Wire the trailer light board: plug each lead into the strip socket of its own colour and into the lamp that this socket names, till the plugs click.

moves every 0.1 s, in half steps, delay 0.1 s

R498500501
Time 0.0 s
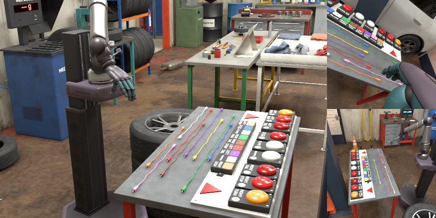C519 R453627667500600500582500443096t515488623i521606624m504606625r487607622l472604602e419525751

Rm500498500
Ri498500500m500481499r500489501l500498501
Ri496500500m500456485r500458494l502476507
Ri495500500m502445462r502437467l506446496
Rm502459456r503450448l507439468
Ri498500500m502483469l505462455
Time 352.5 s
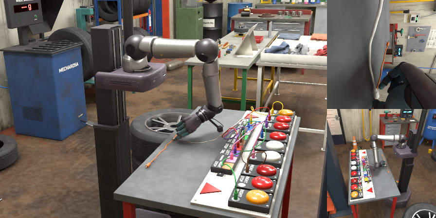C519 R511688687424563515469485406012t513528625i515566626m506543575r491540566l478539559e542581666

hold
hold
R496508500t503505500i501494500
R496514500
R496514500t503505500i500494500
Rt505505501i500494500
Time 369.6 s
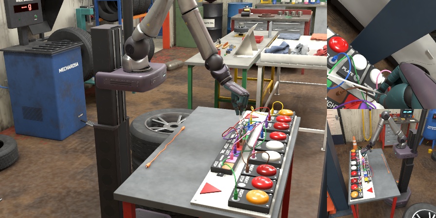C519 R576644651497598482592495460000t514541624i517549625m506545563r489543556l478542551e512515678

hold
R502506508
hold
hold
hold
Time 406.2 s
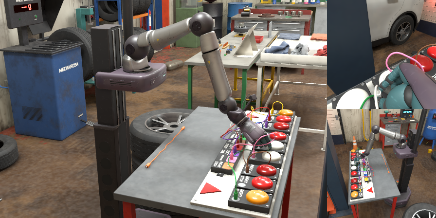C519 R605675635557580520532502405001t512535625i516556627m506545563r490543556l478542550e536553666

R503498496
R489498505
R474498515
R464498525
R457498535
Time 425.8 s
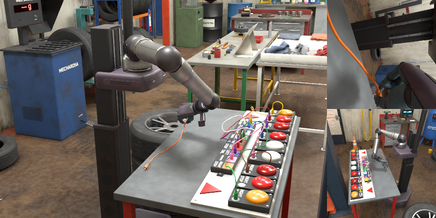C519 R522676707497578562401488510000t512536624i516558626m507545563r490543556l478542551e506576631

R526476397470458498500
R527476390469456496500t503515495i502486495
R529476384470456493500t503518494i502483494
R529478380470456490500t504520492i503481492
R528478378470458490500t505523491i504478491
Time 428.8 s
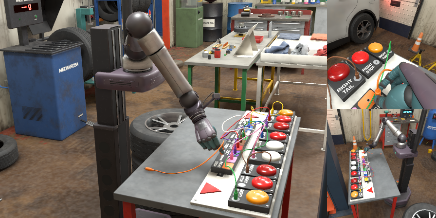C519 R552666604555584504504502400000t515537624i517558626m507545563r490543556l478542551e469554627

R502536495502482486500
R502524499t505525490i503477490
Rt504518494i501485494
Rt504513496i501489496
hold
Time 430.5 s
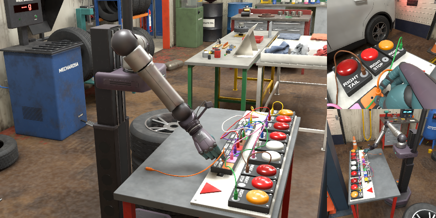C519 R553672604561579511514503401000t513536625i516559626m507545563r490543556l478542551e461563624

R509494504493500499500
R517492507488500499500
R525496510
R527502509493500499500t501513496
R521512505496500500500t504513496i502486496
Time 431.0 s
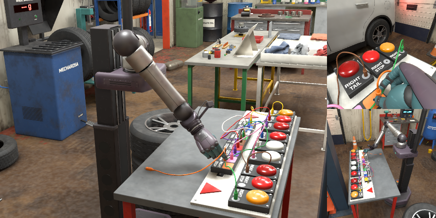C519 R556671604561579507515498401000t513536625i516559626m507545563r490543556l478542551e465564624

R511516503
R504516503
R499512503
hold
hold
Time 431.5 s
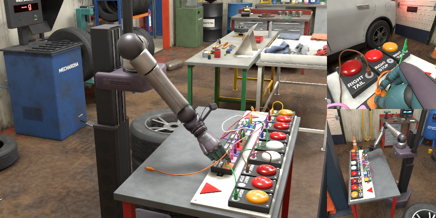C519 R558674605561579506515496401000t514536625i516558626m507545563r490543556l478542551e467567623

hold
hold
R499498503497500499500
hold
R497504504
R496512502497500499500
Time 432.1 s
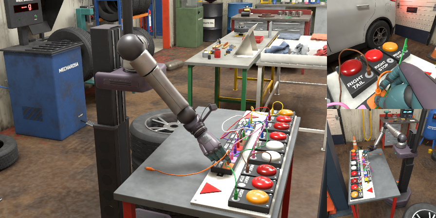C519 R558675605561579505514495401000t514536625i516558626m507545563r490543556l478542551e467567623

R496516502495500498500e491530496
R496516502490500498500
R497514504490500498500t502517494i503483493
Rt501519493i503480492
Rt501522492i503478491
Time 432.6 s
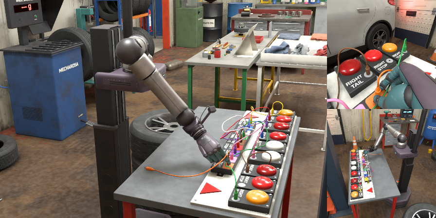C519 R557677604562578501514491401000t516536625i517558626m507545563r490543556l478542551e465572622

Rt501524491i503476490
Rt502526489i504473488
Rt502527488i504472487
R501504502503500501500t502524490i503475489m500500501r500500501
R501502502508500503500t500511495i501487494m500499505r500498503l501499503
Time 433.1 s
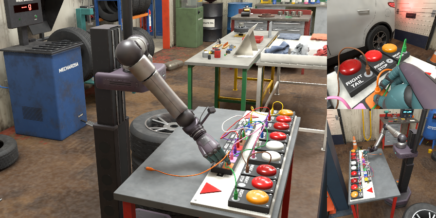C519 R557677604562578501514490402000t516537624i516558626m507545563r490543556l478542551e465572622

R502500499514500502500t499496499i500502498m499499510r500497506l501497505
R502498499517500503500t499491500i500507499m499500507r500498508l500498504
R502488499514500502500t499490500i499508500m500500503
R500470500i499507501m500500502r500500504l500500502
R501464502t500498500i500502500m500500502
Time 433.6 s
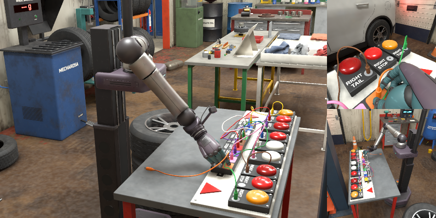C519 R558676604561579508514499401012t515528624i515565625m506544571r490540565l478539556e466568623

Rm500500502
Ri500499500m500500502l500500502
R498494501
hold
Ri499500500l501500501
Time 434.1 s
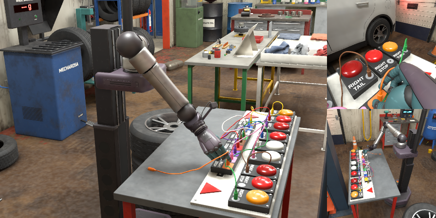C519 R558672604561579508514500401012t515528624i515566625m506544574r490540566l478539559e466565624

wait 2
R496498497t500504500i501495500
R495498494
Rt500504500i501495500
Rt500503500i500495500
Rt500503500i500496500
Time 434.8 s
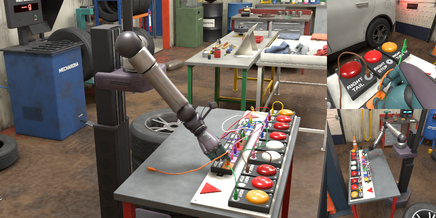C519 R557672603561579508514500401005t515532624i516560625m506544574r490540566l479539559e465565624

Rt499503500i500495500
Rt500504500i501495500
Rt500504500i501495500
R499500507t500504499i501495498
R501502511t500509497i501490496m500500498r500500498l500500498
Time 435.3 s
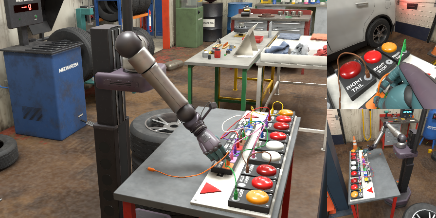C519 R557672603561579508514499401000t515535625i516555626m506544574r490540566l479539559e465565624

R502506513t501514496i502486495m500500497r500500497
R501510511497500499500t501515495i502486495m500500497l501500497
R500512509496500500500t501516495i502485494m500500497r500500497
R497516508496500500500i503485494m500500497r500500497l501501498
R499520507496498500500m500500497r500500497l500500498
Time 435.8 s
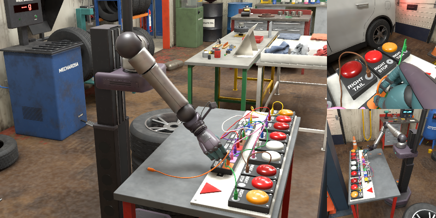C519 R557673604562579507514498401000t515536624i516553625m506544570r490540562l479539556e466566623

R499524507496498500500t501512496i502489496m500500497r500500497l500500498
R498524505496500500500t500508498i500493498m500500497l500500498
R498526505496500500500r500501499l500501499
R500522504
Rm500500501l500500501
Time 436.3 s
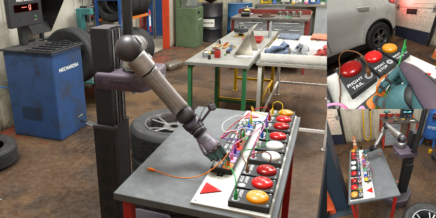C519 R557674604562578504514494401000t517535625i517554626m506544566r490540559l479540553e465569623

hold
hold
R499506507505500504500t498507498i501493497m500500502r499500501l500500501
R498494505509500504500t497501499i499500499m500500504r500500502l500500502
R500492504511500503500t497494500i498508500m500500506r500498503
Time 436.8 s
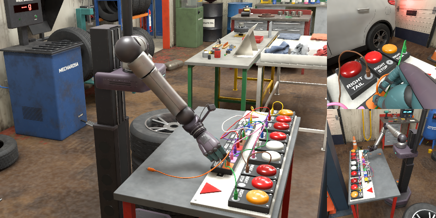C519 R557674604562578504514494401000t518536625i517555626m506544568r490541560l478540555e465568623

R499492503511500503500t498492500i498510499m500500505r500498504l500500502
R498494501507500501500t499492500i499510499m500500502r500499503l500500502
R496492500t500496500m500500501
R481484498r500501501l500500502
R464470496i500501501r500501501
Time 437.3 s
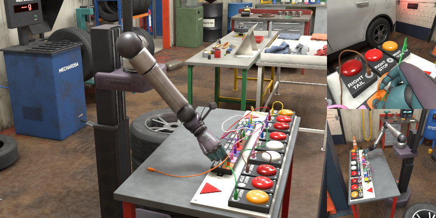C519 R557673604561579509514500401012t515528624i515566625m506544574r490539564l478540558e465565624

R444448495r500501501
R428430492r500501501l501499501
R415426492i500499500e411430532
R407432494e402440537
R410448495
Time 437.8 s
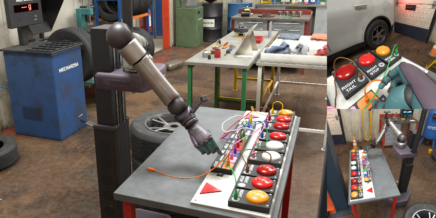C519 R545662603561579508514500401013t515527624i515567626m506544574r490540566l479539560e451553628

R422464497
R448480500
hold
hold
hold
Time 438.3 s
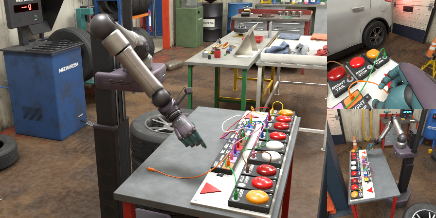C519 R533656602561579509514500401013t515527624i515566626m506544574r490540566l479539560e441549633

hold
hold
R489498505499504507500
R479498508497508517500
R471498513495514530500
R464498514494518537500
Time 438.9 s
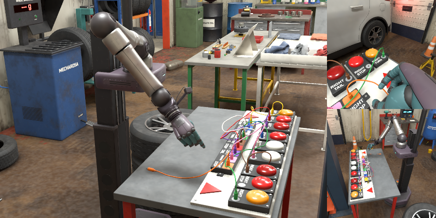C519 R531656602557582507512500401013t515527624i515566626m506544574r490540566l479539560e446543634

R459500516495522543500
R452502516494524546500
R447506516495524547500
R446508517495524547500
R443510516498524548500e612468539
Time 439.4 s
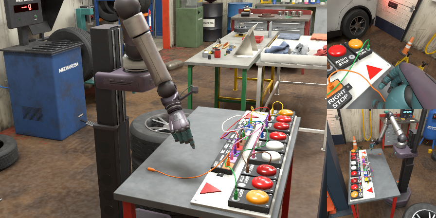C519 R521658605532595497498498400013t515527624i515566626m506544574r490540566l479539560e472529641

R441514517500524547500
R441518517500524549500
R439522518502524548500
R441524517504524547500
R440526515506524546500
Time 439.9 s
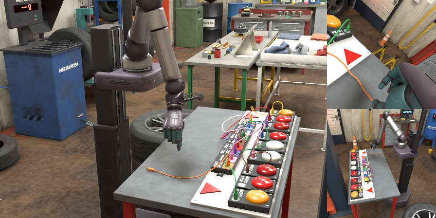C519 R509661607499600494483494402013t515527624i515566626m506544574r490540566l479539560e490527646

R442528514506524546500
R442530514508524547500
R446532514508524547500e545552482
R448532513510524546500
R452534511512524546500
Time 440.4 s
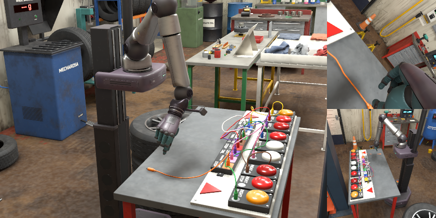C519 R496667610468595502469491405013t515527624i515566626m506544574r490540566l479539560e501535645

R455536509514524545500
R461536507514524545500
R465538507516522544500
R473538505517522543500
R477538503517522543500
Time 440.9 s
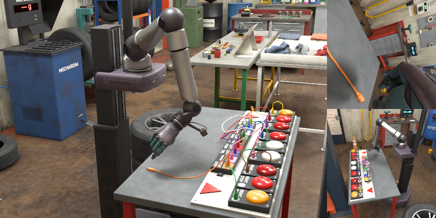C519 R487674612442580517457488410013t515527624i515566626m506544574r490540566l479539560e507551639

R483534502515520535500
R489530501511514526500
R494520501507508514500
R496510502504504507500
hold
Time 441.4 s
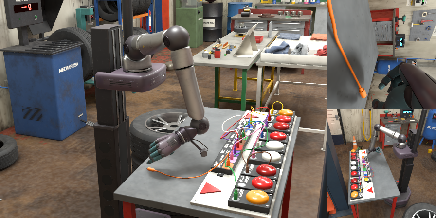C519 R484679612430564531450487414013t515527624i515566626m506544574r490540566l479539560e510564636

hold
hold
R497514504
R498528505500498500500
R498540505
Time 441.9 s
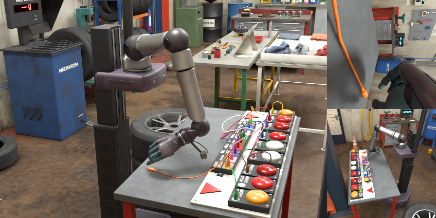C519 R484681613430564532450487415013t515527624i515566626m506544574r490540566l479539560e511566636

R498542505
R499536503
R497526504
R498514501
hold
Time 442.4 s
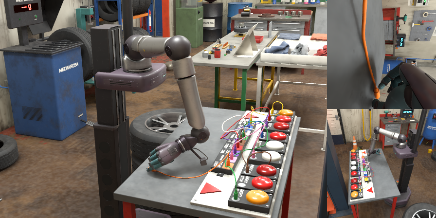C519 R484688613429563531450487414012t513528624i515566626m506544574r490540566l479539560e512572635

hold
hold
R496508502t503505500i500494500
R496514502
Rt503505500i500494499
Rt505504501i501493500
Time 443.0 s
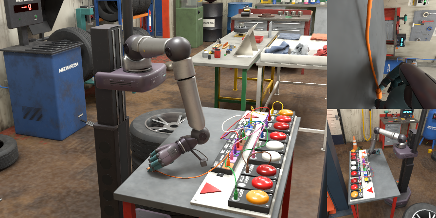C519 R484689613429563531450487414007t510531624i515561626m506544574r490540566l479539560e512573635

Rt505505501
R497508504t505506500i501493499
Rt505508500i501491499
Rt505506500
R497500504t505511497i502486495m500500499r500500499l500500499
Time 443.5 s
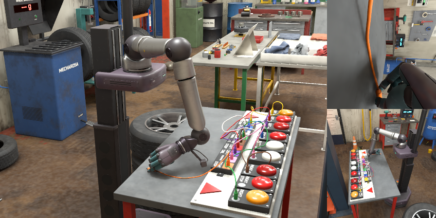C519 R484689613429563531451486414001t510535625i515559627m506544574r490540566l479539560e512573635

R497490504t507519492i504477490m500500497r500500497l500500497
R497476504t508527488i506470485l501500497
R499464503t506526489i505471486m500500497r500500497
R499460503i502472486m500500497r500500497l501501497
R498464501t508519493i503479491m500500497
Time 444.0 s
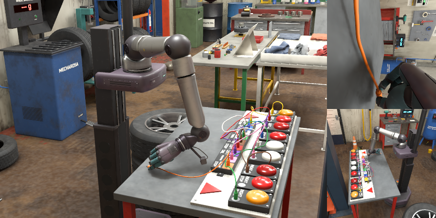C519 R484684613429564531450487414000t509536624i516556626m506544570r490540562l479539556e511568636

R497474504t508513496i502486495m500500497r500500497l500500498
Rt508514496m500500497r500500497l500500498
Rm500500497l500500498
R498498501t504515495i502486495m500500497r499501498l500501498
hold
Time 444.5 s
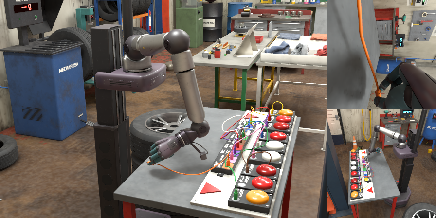C519 R484681613429564531450487414001t513535625i516556626m507544565r490540558l479540552e511565636

Rm500501498r500501499l500501499
hold
Rt502515495r500501499l500501499
R498500501
hold
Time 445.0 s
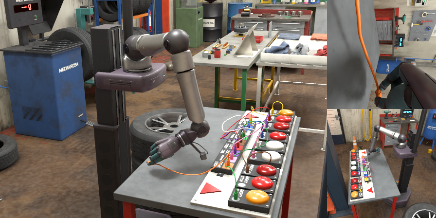C519 R484681613429564531450487414001t512535624i516556626m507545563r490542557l478542551e511565636

Rm500500499r500501499
hold
hold
R502486490498496492500
R504472478497492481500
R507452461496488471500
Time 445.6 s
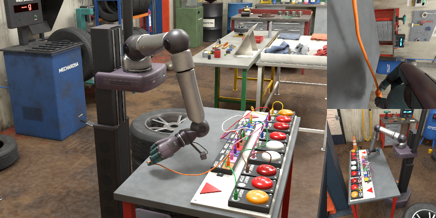C519 R484680611431566529451488413001t511535624i516556626m507545563r490543556l478542551e509563636

R508440449496484462500
R512434440495482455500
R516432435494482454500
R524434436494482454500
R532436434494482454500
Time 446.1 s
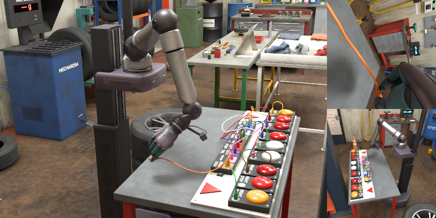C519 R488669599450584520460498409001t511535624i516556626m507545563r490543556l478542551e497543638

R541438434494482454500
R546440432494482454500
R552442431494482454500
R558446432494482454500t502515496
R563450434494482454500t503518495i503483494
